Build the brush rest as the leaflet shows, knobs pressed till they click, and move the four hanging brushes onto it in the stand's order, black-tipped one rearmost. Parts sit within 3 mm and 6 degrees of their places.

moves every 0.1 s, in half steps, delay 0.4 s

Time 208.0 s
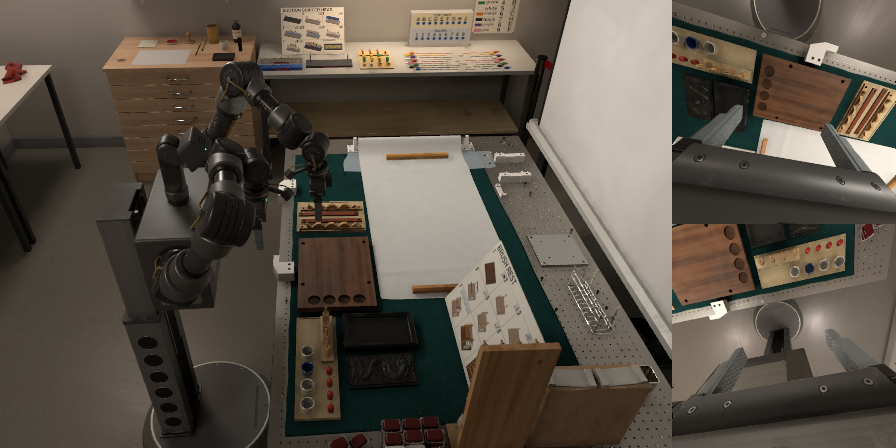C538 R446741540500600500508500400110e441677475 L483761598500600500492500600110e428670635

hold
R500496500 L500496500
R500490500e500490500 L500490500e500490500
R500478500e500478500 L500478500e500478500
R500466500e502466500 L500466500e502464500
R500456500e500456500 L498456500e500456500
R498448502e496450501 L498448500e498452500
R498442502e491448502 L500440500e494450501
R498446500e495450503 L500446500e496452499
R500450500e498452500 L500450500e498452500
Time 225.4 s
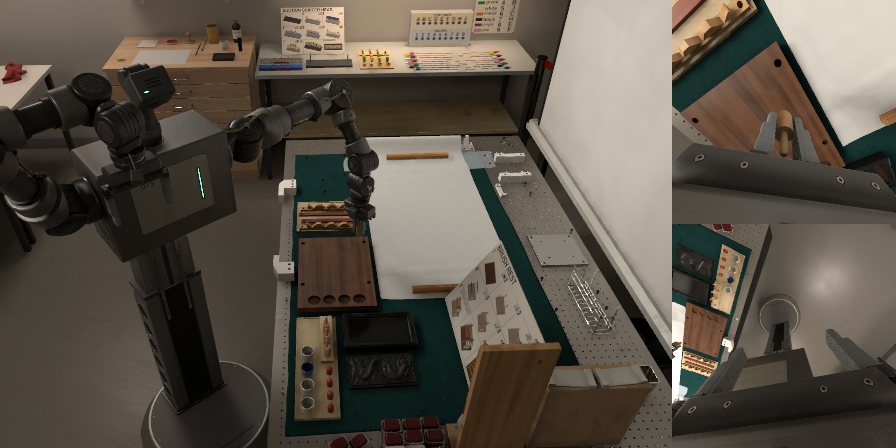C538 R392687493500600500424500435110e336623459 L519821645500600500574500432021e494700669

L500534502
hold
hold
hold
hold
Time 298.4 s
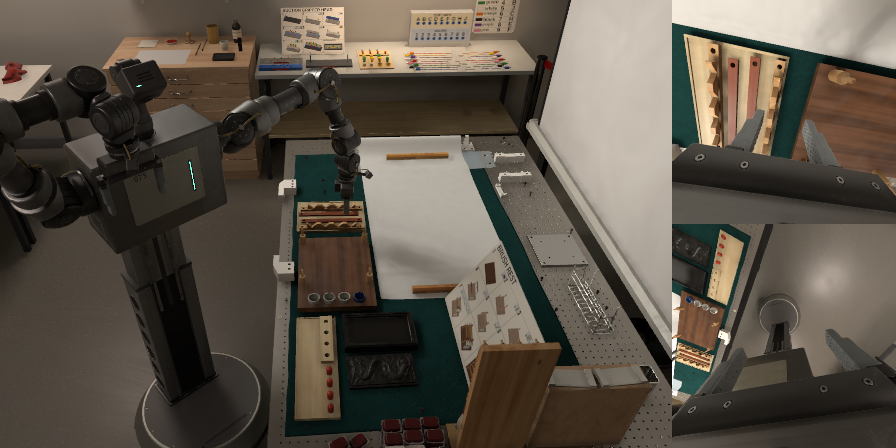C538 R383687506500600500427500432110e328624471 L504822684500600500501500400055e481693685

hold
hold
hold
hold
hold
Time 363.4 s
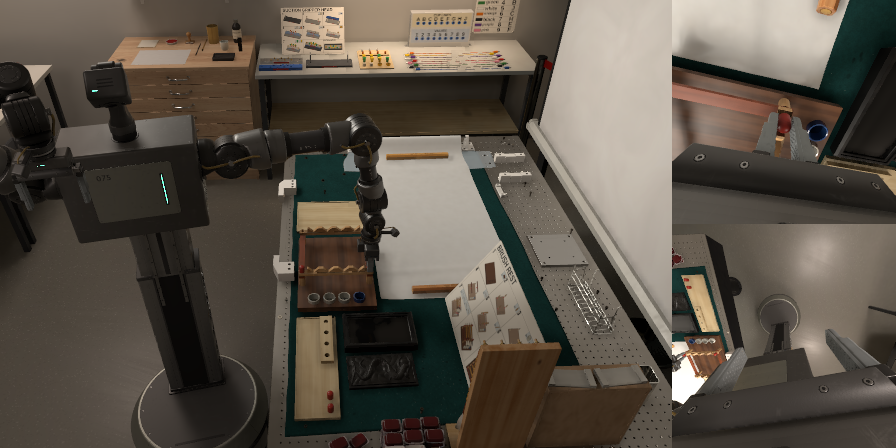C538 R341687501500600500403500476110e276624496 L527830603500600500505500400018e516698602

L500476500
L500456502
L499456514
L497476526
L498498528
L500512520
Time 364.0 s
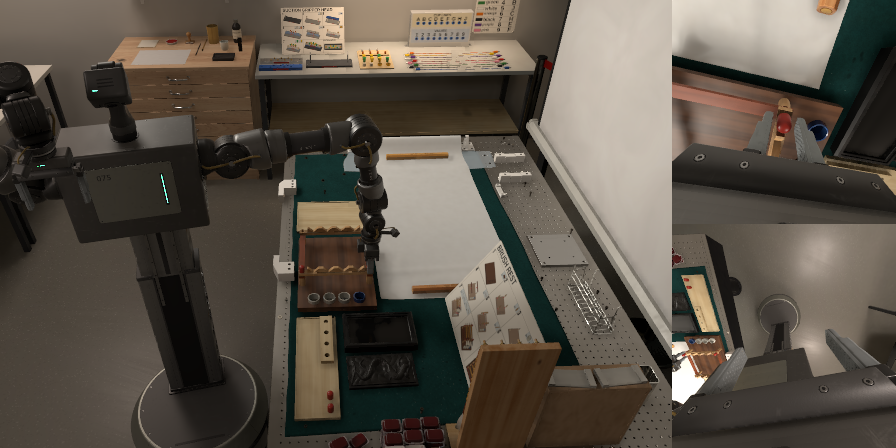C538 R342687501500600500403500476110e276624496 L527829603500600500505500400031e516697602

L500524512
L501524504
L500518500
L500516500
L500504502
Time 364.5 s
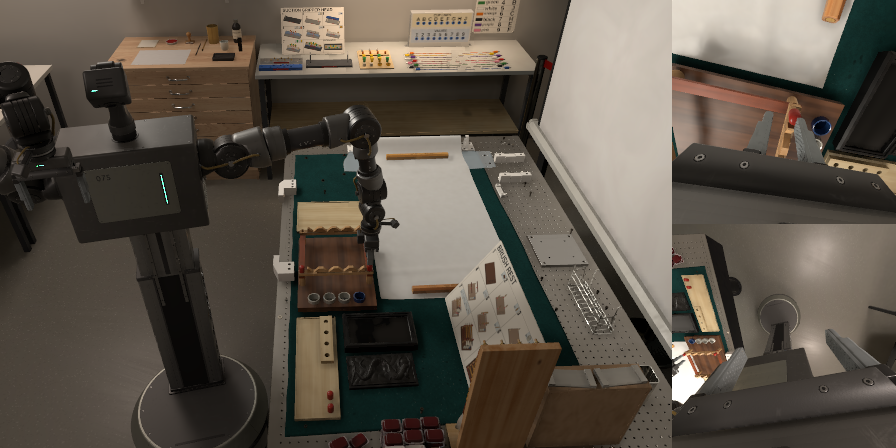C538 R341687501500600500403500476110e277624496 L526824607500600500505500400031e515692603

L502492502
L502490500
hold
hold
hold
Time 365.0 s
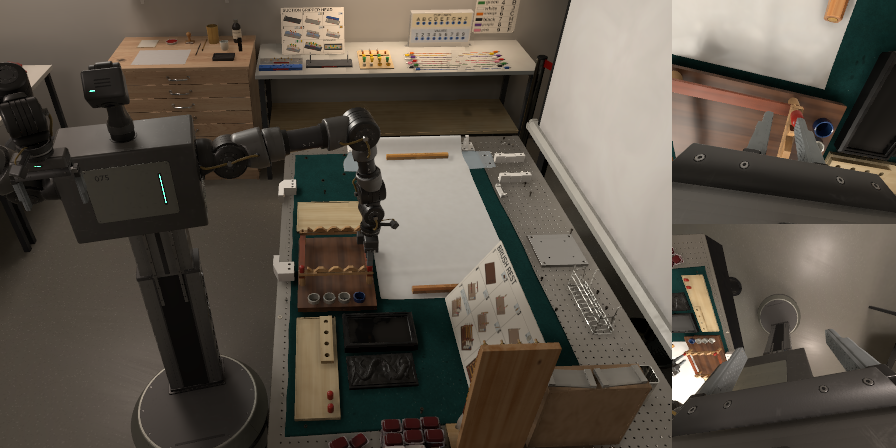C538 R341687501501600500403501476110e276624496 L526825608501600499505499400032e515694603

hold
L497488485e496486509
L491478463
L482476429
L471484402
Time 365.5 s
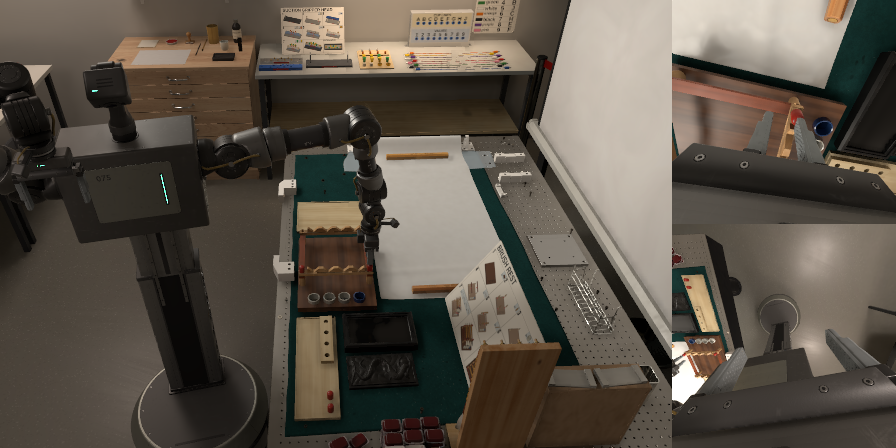C538 R341687501500600500403500476110e277623496 L526824608500600500505500400031e515692603

L467492385
L466498379
L468502379
L470502379
L469500383
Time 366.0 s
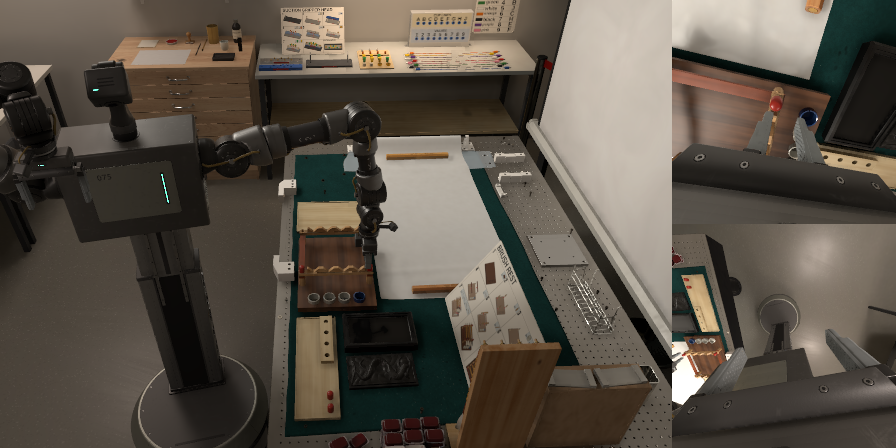C538 R342687501500600500403500476110e277623495 L523820596500600500505500400031e515689604

L467500381
L467500381
L466500379
L467500381
L469500381
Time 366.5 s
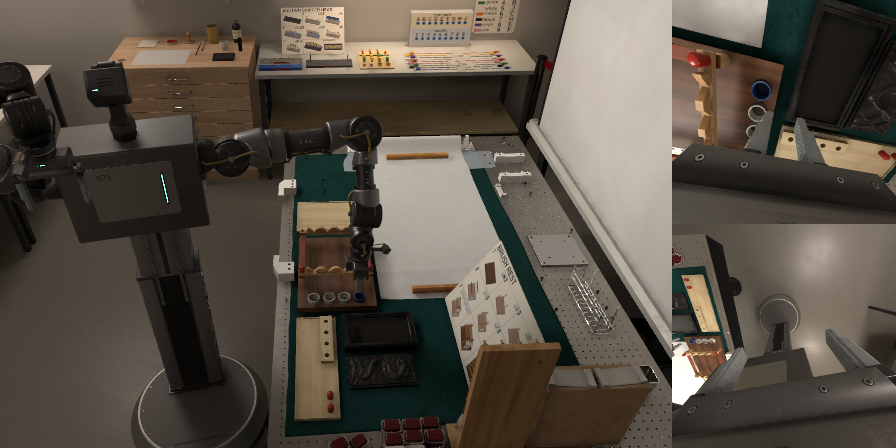C538 R342687501500600500403500476110e276623495 L516820567500600500505500400031e517697600

L469500383
L468500379e492568411
L465500381e487558403
L465500381
L465500381e475544393
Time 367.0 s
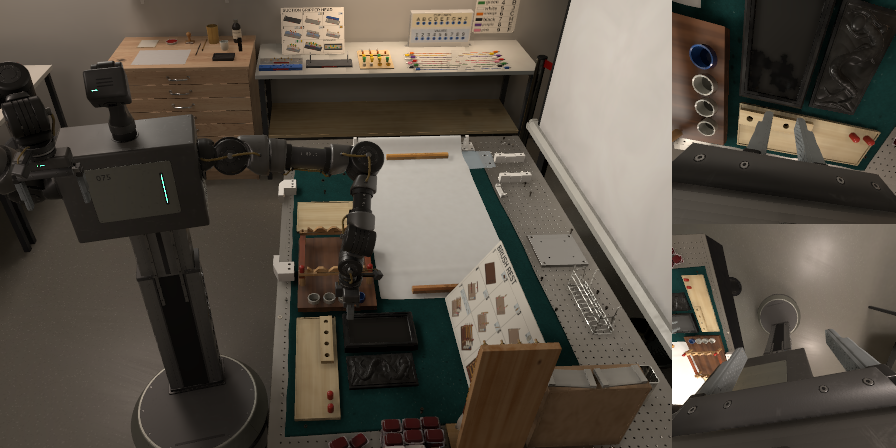C538 R342687501500600500403500476110e276623495 L508820539500600500505500400031e518715587

L467504383e474522386
L471518394e471512392
L476538407
L481568433
L487590452
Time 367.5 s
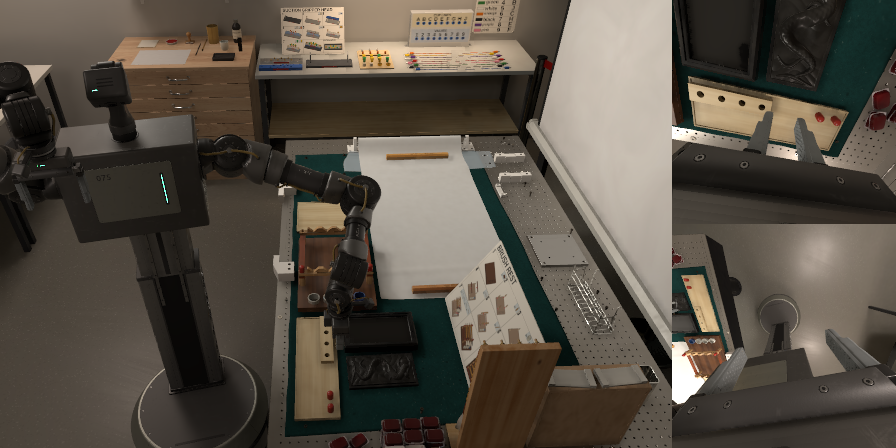C538 R341687501500600500403500476110e277623495 L500820509500600500505500400031e514729563

L494588478
L500570492
L500538500
L500516502
L500502502
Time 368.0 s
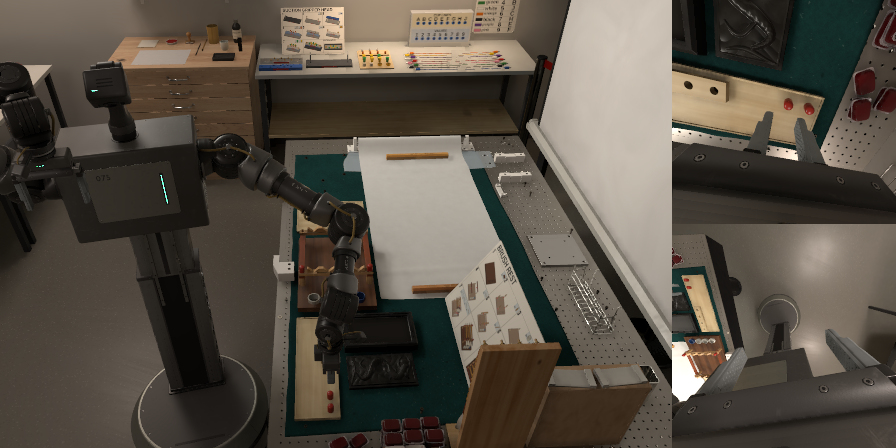C538 R341687501500600500403500476110e276623495 L494832489500600501505501400031e505736542

hold
hold
hold
hold
L500518500
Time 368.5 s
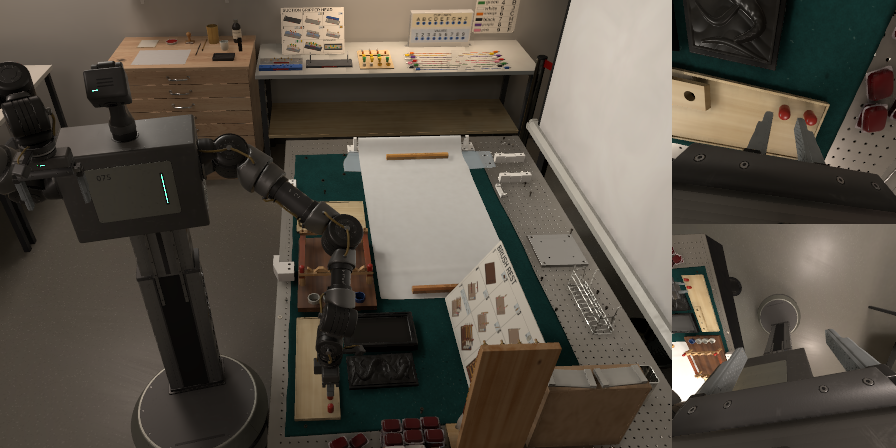C538 R342687501500600500403500476110e276623495 L494841488500600500505500400031e502741540

L498536500
L498546500
L498540498
L500526500
hold
hold
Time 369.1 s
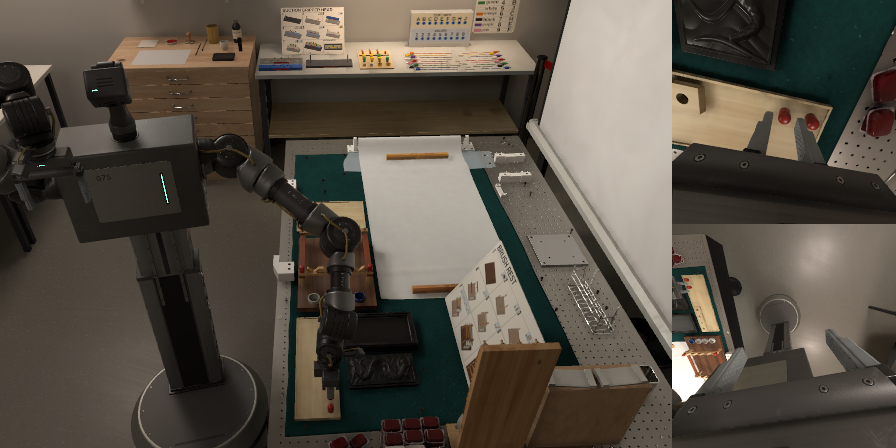C538 R341687501500600500403500476110e276623495 L494845488500600500505500400031e501743539

hold
L500500500500500500469
hold
hold
hold
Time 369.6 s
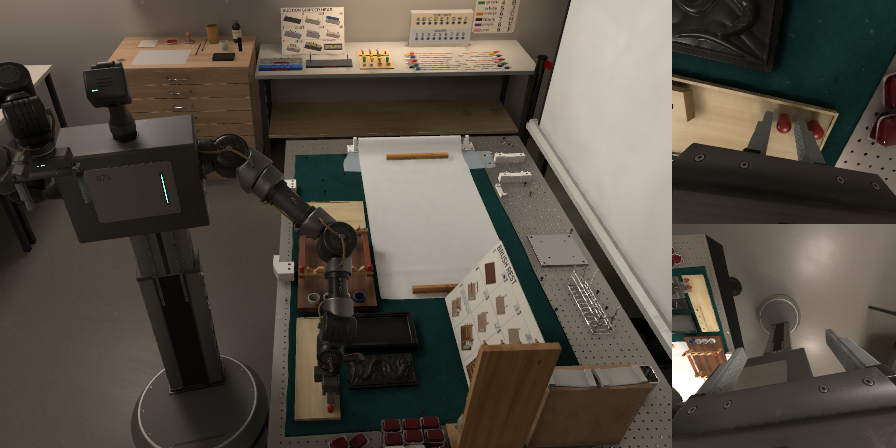C538 R342687501500600500403500476110e276623495 L494850488500600500505500400031e498746538

hold
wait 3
L500472500
L500442500
L500408500
L497394504
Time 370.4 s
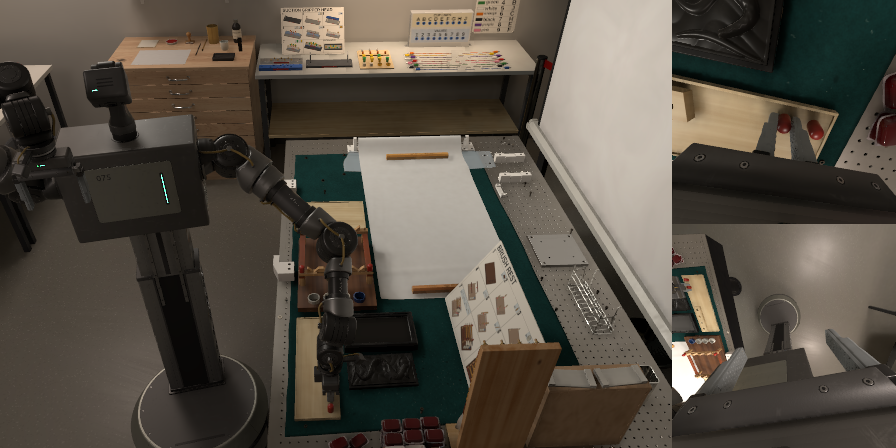C538 R341687501500600500403500476110e276623495 L494850488500600500505500400018e498746538

L497396516
L493410533
L489436563
L484460589e536464571
L481484610
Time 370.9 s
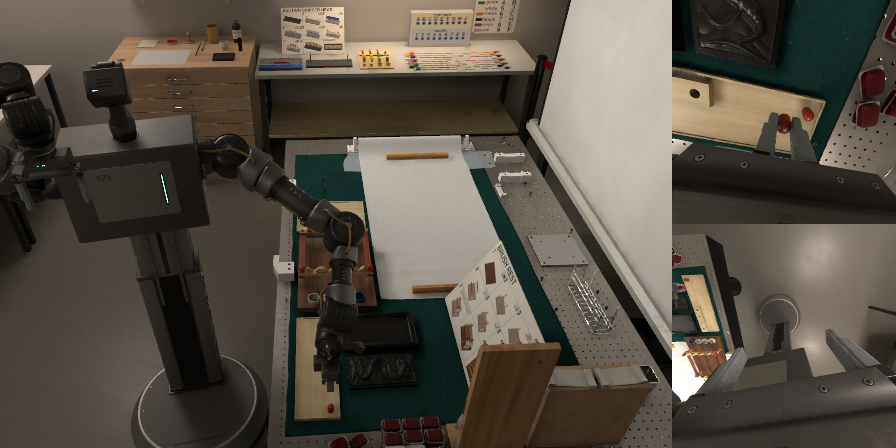C538 R342687501500600500403500476110e276623495 L494835488500600500505500400018e504739541

L479496620
L478502624
L479502620
L479502620
L477502620
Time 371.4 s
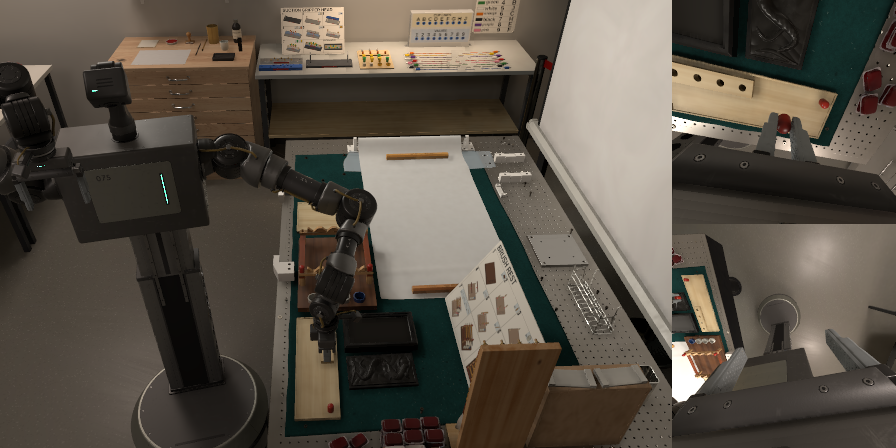C538 R342687501500600500403500476110e276623495 L491820503501600500505500400018e512729555

L477500620
L479500620
L479500620
L479502620
L479500620
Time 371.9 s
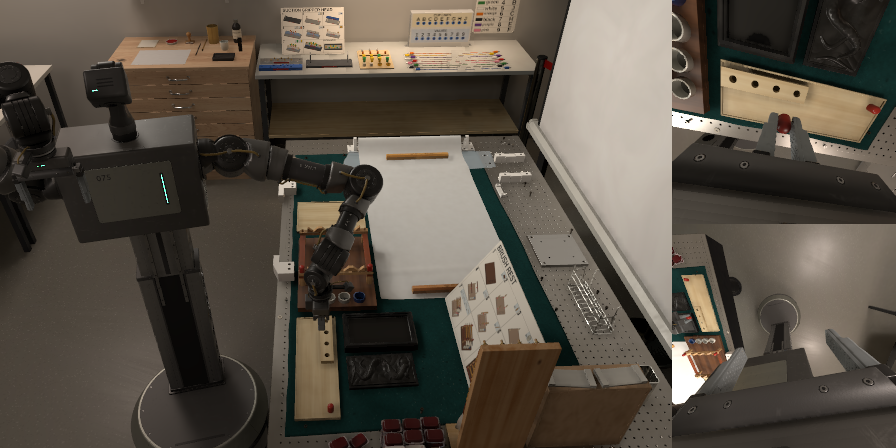C538 R342687501500600500403500476110e276623495 L486821532500600500505500400018e517723576

L480500618
L480500618
L480502618
L480502618
L480500616
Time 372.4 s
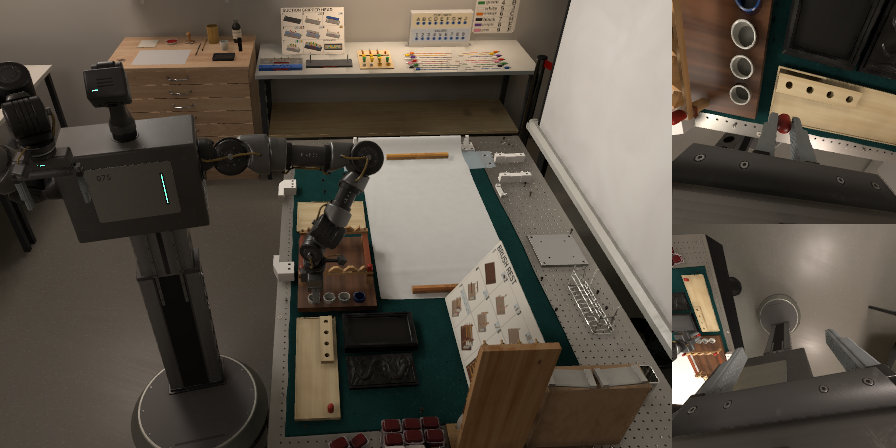C538 R342687501500600500403500476110e276623495 L481821561500600500505500400018e517711593

L480500618
L482500619
L482502619
L482500617
L480500616
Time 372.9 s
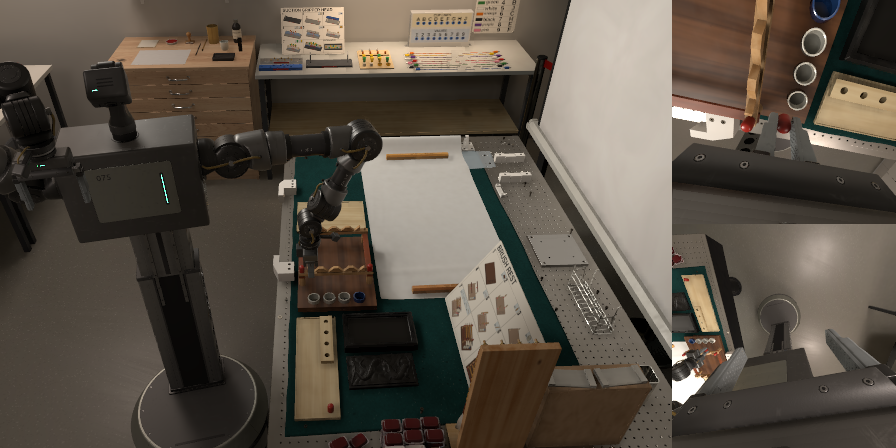C538 R341687501500600500403500476110e276623495 L476822590500600501505501400018e516701601

L480500616
L480502618
L480502616e473568543
L480502614e467560552
L480502608
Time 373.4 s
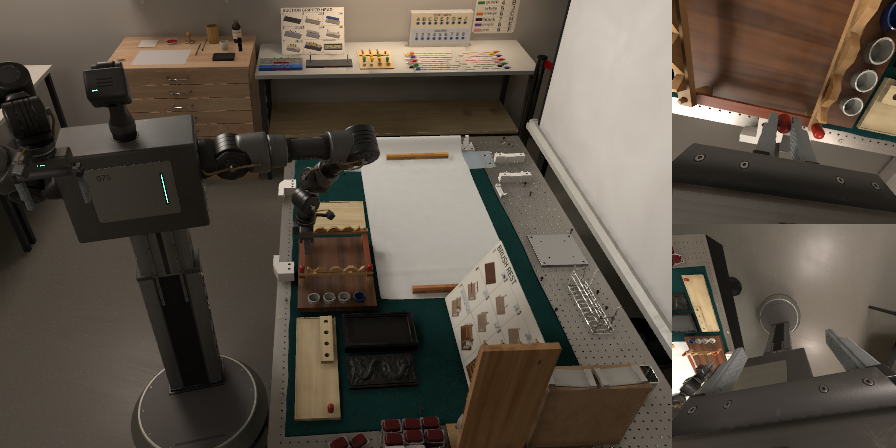C538 R342687501500600500403500476110e276623495 L472822619500600500505501400018e515708604

L483500591
L486500567e473524541
L492500537
hold
hold
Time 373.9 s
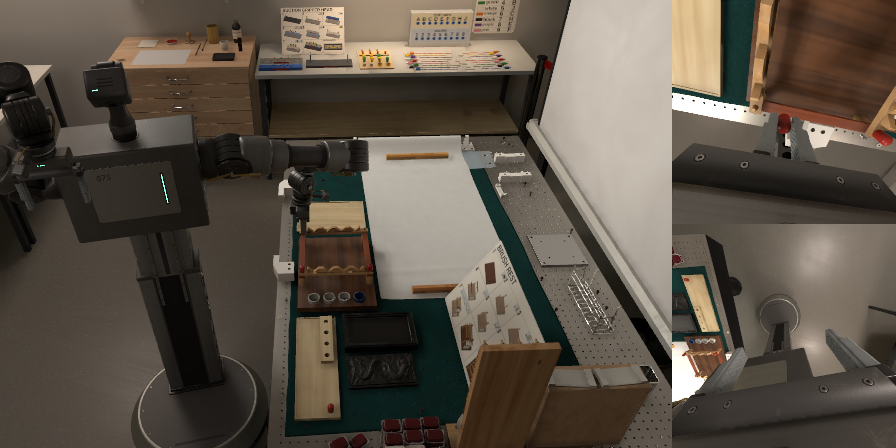C538 R342687501500600500403500476110e276623495 L467822647500600500505500400018e509723614

L502500500
hold
hold
hold
hold
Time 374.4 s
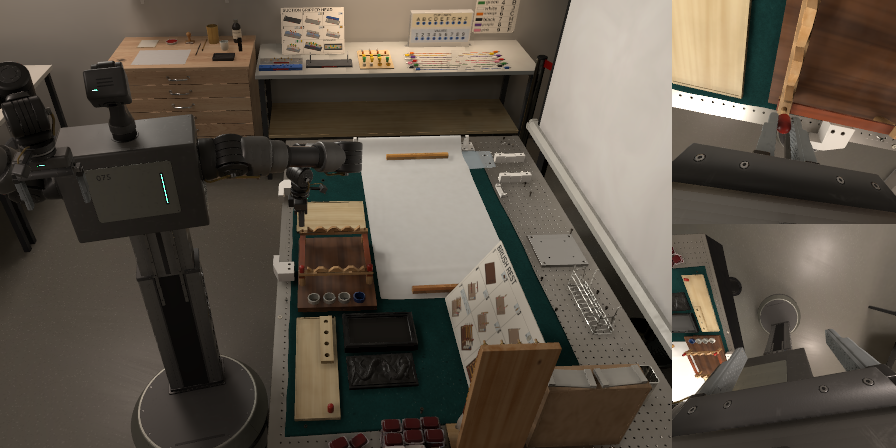C538 R341687501500600500403500476110e276623495 L465822656500600500505500400018e505727619

hold
L500514498
L500528498
L500532500
L500526500
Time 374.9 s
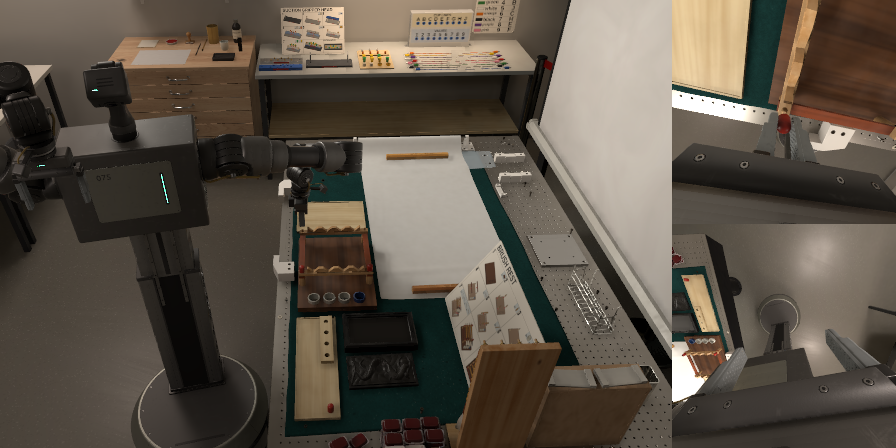C538 R341687501500600500403500476110e276623495 L465822656500600500505500400018e505727619

L500520500
L498518500
hold
L500504500
hold
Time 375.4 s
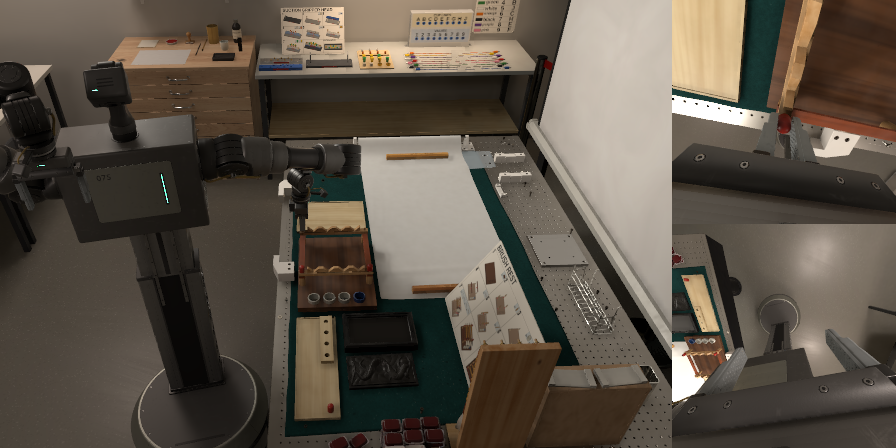C538 R342687501500600500403500476110e276623495 L465828656500600500505500400018e504729619

hold
L500502500500500500513
hold
hold
hold
hold
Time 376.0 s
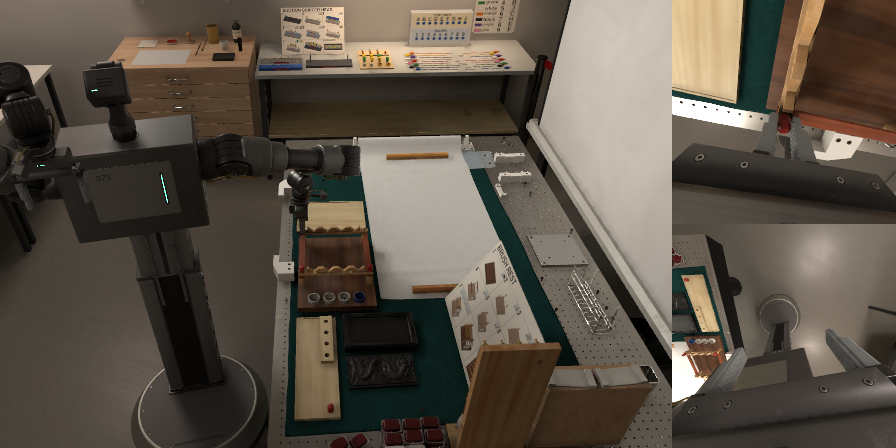C538 R341687501500600500403500476110e276623495 L465830656500600500505500400018e504730619

hold
L500476500
L500456498
L500456488
L499476473
L500498471
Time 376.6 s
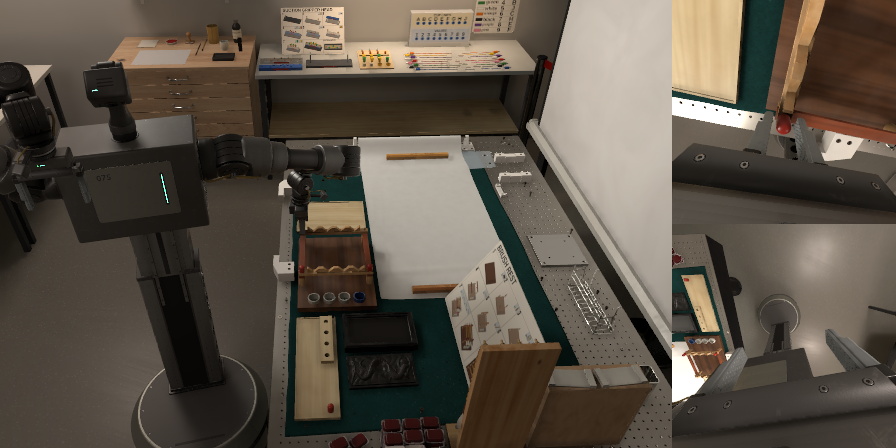C538 R341687501500600500403500476110e276623495 L465830656500600500505500400031e504731620

L500514480
L500522490
L500524498
L500518498
L500516498
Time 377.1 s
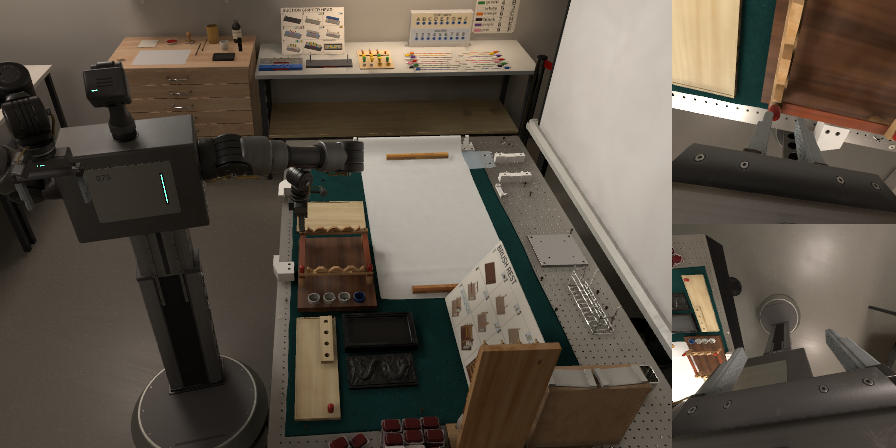C538 R341687501500600500403500476110e276623495 L465824652500600500505500400031e507726618

L502504498
L502494498
L502492500
L500492500
hold
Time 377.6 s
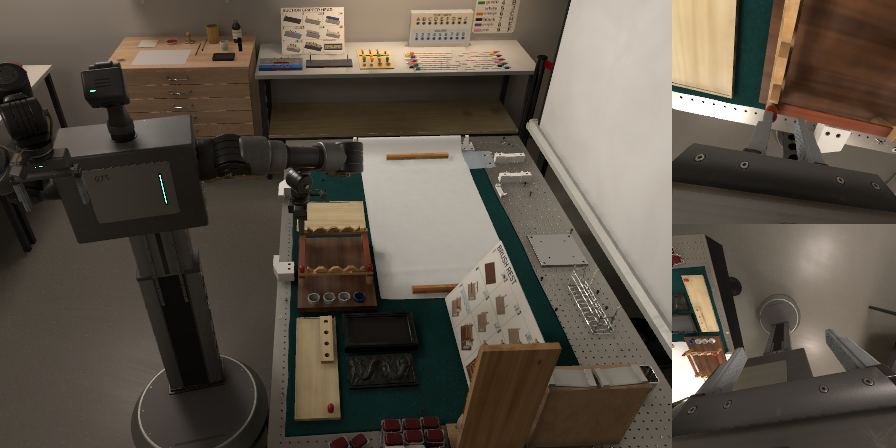C538 R341687500500600500403500476110e276623495 L465825651500600502505502400031e507726617

hold
hold
L503488484
L508476463
L513476425
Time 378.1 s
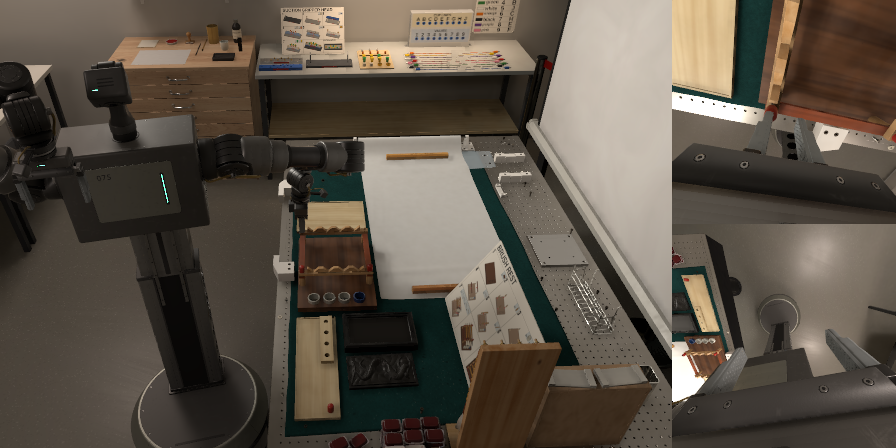C538 R341687501500600500403500476110e277623495 L465824651500600500505500400031e507725617

L517486395
L519494377
L520496375
L519500377
L521500378
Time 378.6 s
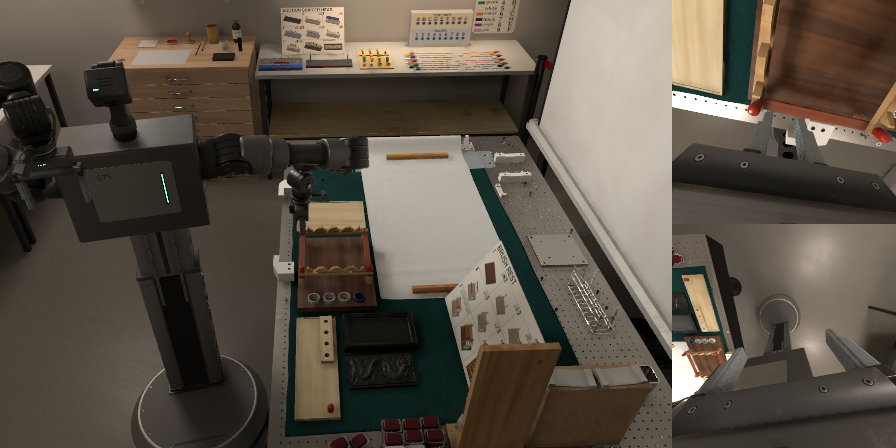C538 R342687501500600500403500476110e277623495 L467821642500600500505500400031e510720614

L521500378
L520500373
L520500373
L520500375
L522498376
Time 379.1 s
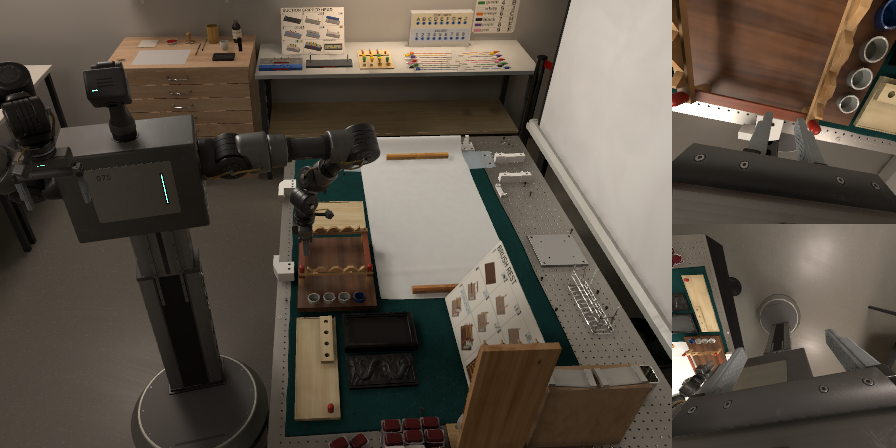C538 R342687501500600500403500476110e277623495 L472820612500600500505500400031e516706603

L521500378
L523500380
L521500378
L521500378
L521500378
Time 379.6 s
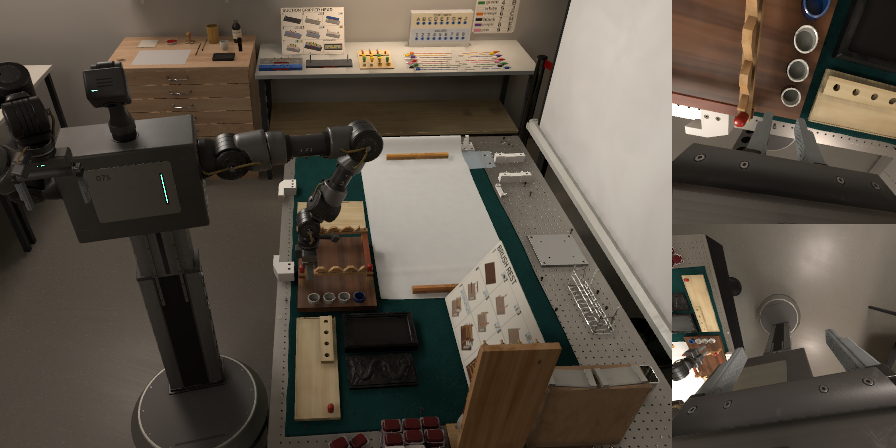C538 R341687501500600500403500476110e277623495 L477820581500600500505500400031e517700598

L521500378e496576440
L521500378
L522500376
L519502377
L519500377e488542410
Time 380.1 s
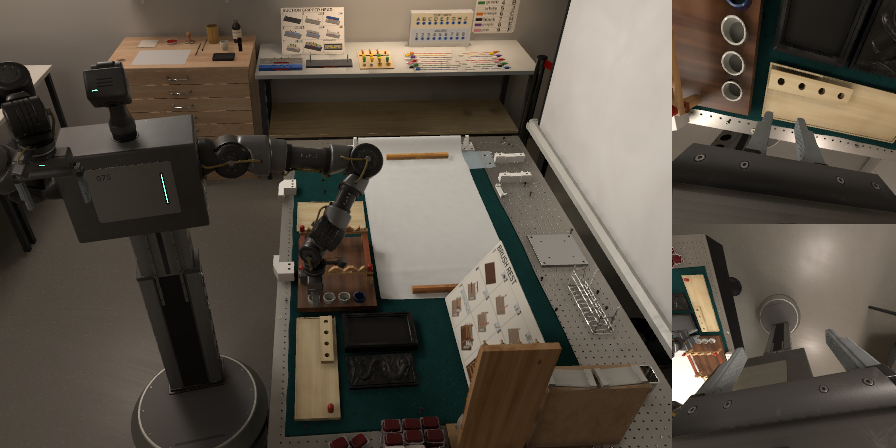C538 R342687501500600500403500476110e276623495 L482820551500600500505500400031e517715592

L519500377e488520400
L521500378e487502393
L519500377e483492392
L520500375e478486389
L521502378e473484394
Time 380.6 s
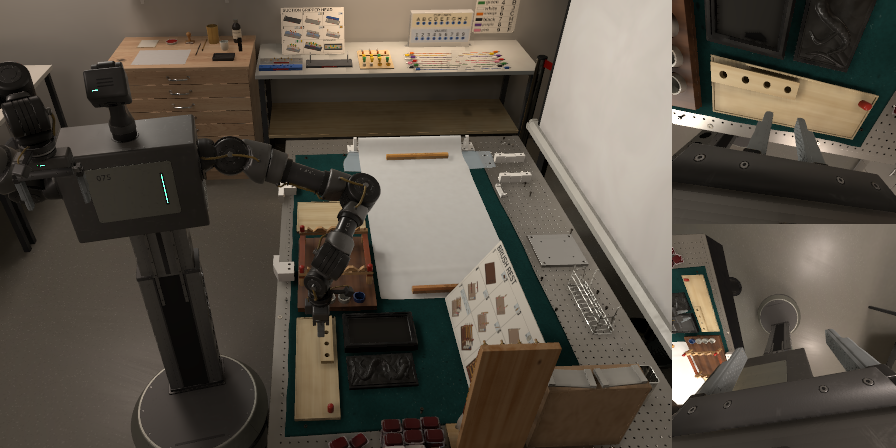C538 R342687501500600500403500476110e276623495 L487820521499600500505500400031e515730573

L519516388e465494401
L516534401e457510410
L511566427
L509590449
L505592476
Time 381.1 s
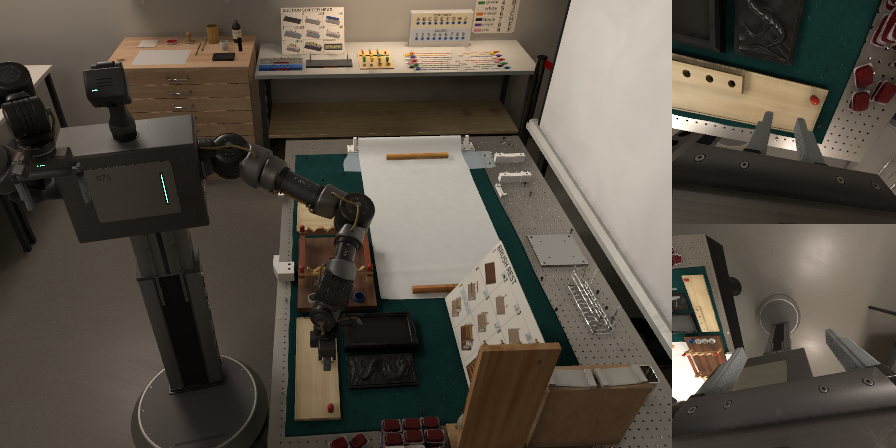C538 R341687501500600500403500476110e277623495 L492821491499600501505501400031e510729547

L502572492
L500542502
L499518504
hold
hold
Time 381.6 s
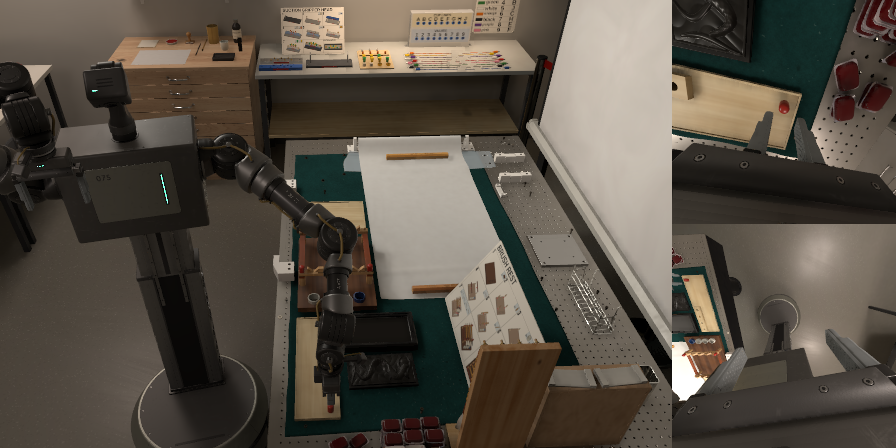C538 R342687501500600500403500476110e276623495 L495837477500600501505501400031e499736529

hold
hold
hold
hold
L500518500
L498538500
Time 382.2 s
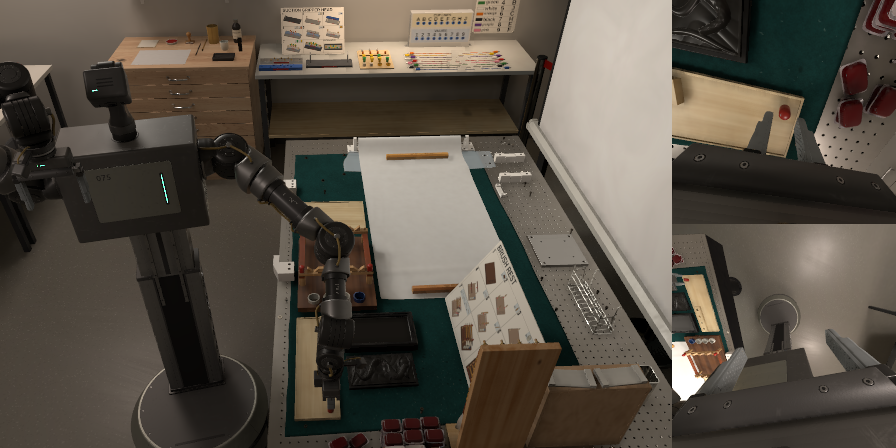C538 R341687501500600500403500476110e276623495 L495841477500600500505500400031e497739528

L498548500
L498542498
L500524498
L500510500498500500500
hold
hold
